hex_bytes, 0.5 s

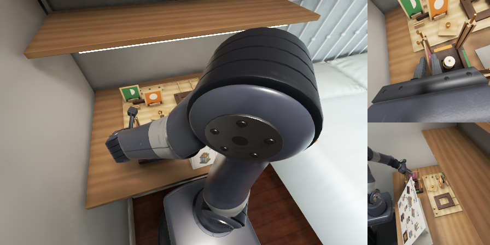R -189 507 341, -16 71 69, 97 0 23, 16. Base. Camera 655, 0 80 60, 100 0 0

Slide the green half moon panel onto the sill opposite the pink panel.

87E7ED6048358267E6D12800800800
